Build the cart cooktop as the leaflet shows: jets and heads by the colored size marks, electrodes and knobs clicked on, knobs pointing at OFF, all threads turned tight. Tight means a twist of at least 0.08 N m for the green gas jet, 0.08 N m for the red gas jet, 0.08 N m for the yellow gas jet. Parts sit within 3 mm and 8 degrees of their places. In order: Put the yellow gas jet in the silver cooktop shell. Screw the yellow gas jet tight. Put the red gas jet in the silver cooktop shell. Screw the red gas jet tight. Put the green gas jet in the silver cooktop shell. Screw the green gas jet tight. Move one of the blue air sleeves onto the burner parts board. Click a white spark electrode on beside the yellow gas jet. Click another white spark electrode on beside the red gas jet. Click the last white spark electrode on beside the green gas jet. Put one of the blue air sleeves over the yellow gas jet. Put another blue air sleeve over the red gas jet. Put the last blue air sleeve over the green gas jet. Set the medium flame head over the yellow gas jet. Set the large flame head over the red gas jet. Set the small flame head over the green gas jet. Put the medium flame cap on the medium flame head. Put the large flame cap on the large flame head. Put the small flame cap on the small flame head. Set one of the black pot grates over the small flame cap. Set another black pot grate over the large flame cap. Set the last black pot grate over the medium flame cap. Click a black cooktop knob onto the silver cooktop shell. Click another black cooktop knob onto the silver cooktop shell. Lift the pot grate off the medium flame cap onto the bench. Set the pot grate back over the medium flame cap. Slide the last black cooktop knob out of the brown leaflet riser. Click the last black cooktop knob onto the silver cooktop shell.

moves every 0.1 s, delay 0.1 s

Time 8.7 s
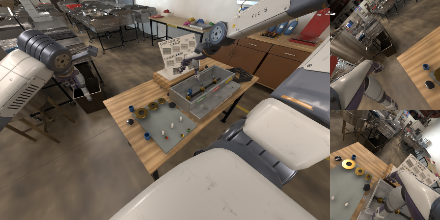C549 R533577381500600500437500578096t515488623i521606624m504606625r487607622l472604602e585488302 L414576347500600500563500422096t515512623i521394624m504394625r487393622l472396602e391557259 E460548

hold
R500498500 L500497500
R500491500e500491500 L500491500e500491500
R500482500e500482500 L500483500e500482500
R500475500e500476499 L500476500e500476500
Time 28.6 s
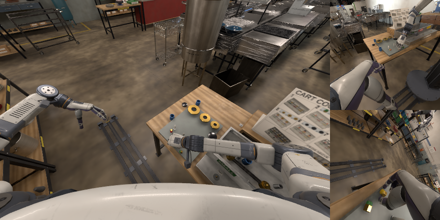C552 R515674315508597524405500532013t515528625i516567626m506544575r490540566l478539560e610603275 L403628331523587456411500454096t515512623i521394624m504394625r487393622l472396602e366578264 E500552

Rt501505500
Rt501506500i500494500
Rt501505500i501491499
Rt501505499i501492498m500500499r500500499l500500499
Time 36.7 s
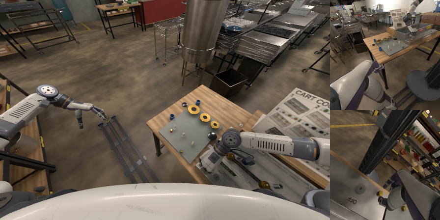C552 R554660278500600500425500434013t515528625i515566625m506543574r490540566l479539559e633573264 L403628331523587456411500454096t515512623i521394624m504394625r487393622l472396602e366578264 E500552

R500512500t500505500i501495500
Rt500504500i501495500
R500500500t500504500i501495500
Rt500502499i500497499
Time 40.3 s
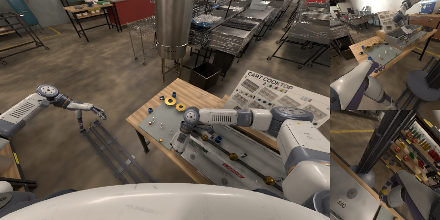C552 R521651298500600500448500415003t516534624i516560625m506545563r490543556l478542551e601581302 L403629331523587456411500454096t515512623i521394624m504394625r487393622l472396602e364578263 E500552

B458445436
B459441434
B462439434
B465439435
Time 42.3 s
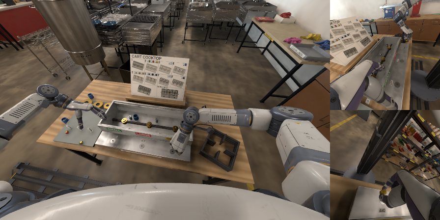C552 R520651298500600500448500415003t516534624i516560625m506545563r490543556l478542551e604581298 L403628331523587456411500454096t515512623i521394624m504394625r487393622l472396602e366578264 E500552

hold
hold
hold
R500492506
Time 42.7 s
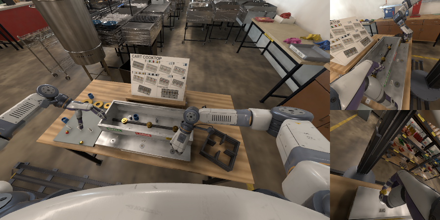C552 R521651299500600500448500415003t516534624i516560625m506545563r490543556l478542551e605581298 L403628331523587456411500454096t515512623i521394624m504394625r487393622l472396602e367578264 E500552

R499484513
R498476523500499500500
R498473531500498500500
R498479542500497500500
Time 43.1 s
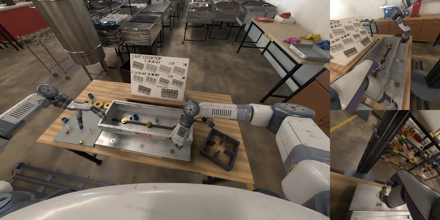C552 R520643305500600500449500414003t516534624i516560625m506545563r490543556l478542551e604579300 L403628331523587456411500454096t515512623i521394624m504394625r487393622l472396602e366578264 E500552

R498490549500496500500e479491517
R498501553500496500500
R497508552500496500500
R498521546501497499500
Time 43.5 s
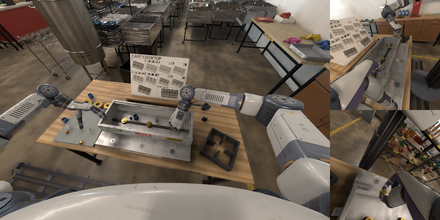C552 R520640325499600500453499412003t516534624i516560625m506545563r490543556l478542551e596575306 L403628331523587456411500454096t515512623i521394624m504394625r487393622l472396602e366578264 E500552

R498532539501498499500
R499538531
R499537526501499500500e469513506
R500531517501499500500
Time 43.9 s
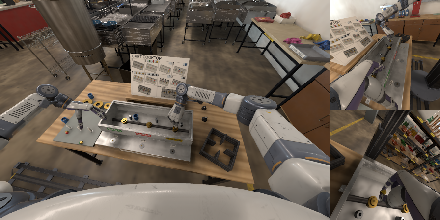C552 R520653341500600499455499411003t516534624i516560625m506545563r490543556l478542551e583581311 L403628331523587456411500454096t515512623i521394624m504394625r487393622l472396602e366578264 E500552

R500524508501499500500
R500513502
R500505500
hold
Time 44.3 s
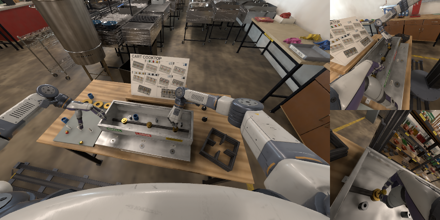C552 R520661344500600500456500410003t516534624i516560625m506545563r490543556l478542551e576584312 L403628331523587456411500454096t515512623i521394624m504394625r487393622l472396602e366578264 E500552

hold
hold
R500501499
R500502499
R500504499
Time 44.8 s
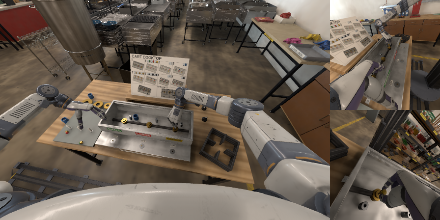C552 R519661344500600500456500410003t516534624i516560625m506545563r490543556l478542551e576585311 L403628331523587456411500454096t515512623i521394624m504394625r487393622l472396602e366578264 E500552

R500505500
R499506500
R499506500
R500506500
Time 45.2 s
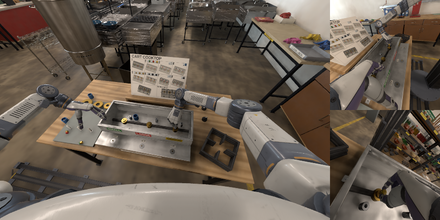C552 R519663344500600500456500410003t516534624i516560625m506545563r490543556l478542551e575586311 L403628331523587456411500454096t515512623i521394624m504394625r487393622l472396602e366578264 E500552

R501506500
R500505500
R500503500
R500500500
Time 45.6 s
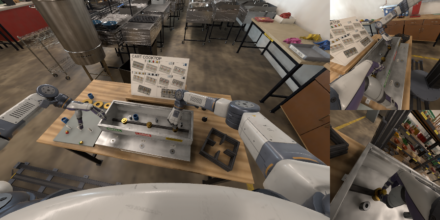C552 R519665344500600500456500410004t516534624i516560625m506545563r490543556l478542551e574587311 L403628331523587456411500454096t515512623i521394624m504394625r487393622l472396602e366578264 E500552

hold
hold
hold
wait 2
R500500500500522500500
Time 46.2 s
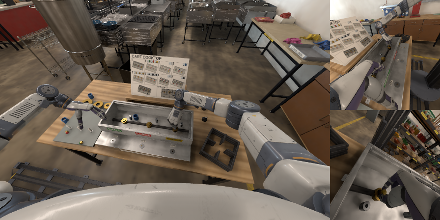C552 R519665344500600500456500410004t516534624i516560625m506545563r490543556l478542551e574587311 L403628331523587456411500454096t515512623i521394624m504394625r487393622l472396602e366578264 E500552

R500500500500545500500t502514495i502486495
R501500500500557500500t501513496i502487496e553504478
R500500500500556500500t501510497i501491497
R500500500500548501500t500503499i500497499
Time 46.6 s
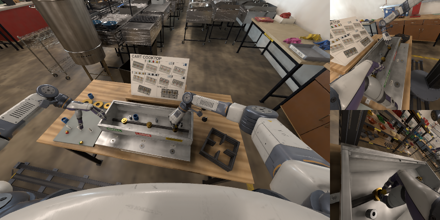C552 R519665344501600500418501442004t516534624i516560625m506545563r490543556l478542551e587588305 L403628331523587456411500454096t515512623i521394624m504394625r487393622l472396602e366578264 E500552

R500500500501537501500t501499500i500501500e529497485
R499500501501521501500t501497500i500503500
R499501501500504501500t501495500i500504500
R500501501500480500500t500493500i499506500m500499505r500499504l500499504
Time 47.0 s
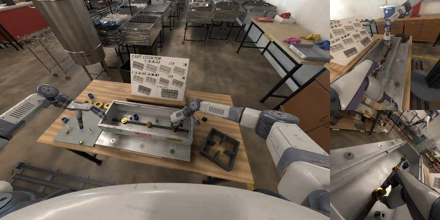C552 R519665344500600500400500492008t516531624i516562625m506545563r490543556l478542551e599587299 L403628331523587456411500454096t515512623i521394624m504394625r487393622l472396602e366578264 E500552

R500500500500460500500t500495500i499504500m500499504r500499503l500499503
R499499501500449500500m500501507r500498507l501498506e458500522
R499500500500446500500m500500504r500499504l500500503
R499499500500447500500t499500500l500500503
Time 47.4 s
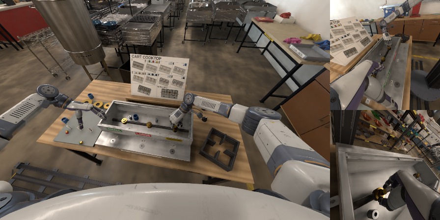C552 R519665344500600500414500448015t516526624i515567625m506544567r490541560l478540554e589589304 L403628331523587456411500454096t515512623i521394624m504394625r487393622l472396602e366578264 E500552

R500500500500447499500m500500502r500500502l500500502e447493520
R500499500500446499500m500500502
R500499500500446499500m500500502r500500502
R499500500500446499500m500500502r500500502l500500501e459491508
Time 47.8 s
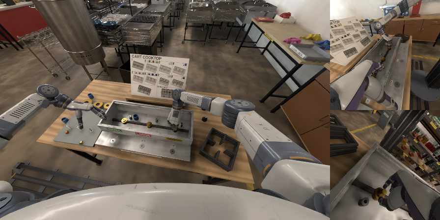C552 R519665344499600501482500402015t515526624i515567625m507544571r490541564l478540558e570586312 L403628331523587456411500454096t515512623i521394624m504394625r487393622l472396602e366578264 E500552

R500500501500448499500t500505500i500495500m500500503l500499502
R500500501500456498500
R500500500500466499500t500505500i500495500r500500501
R500500500500481499500t500504500i500496500
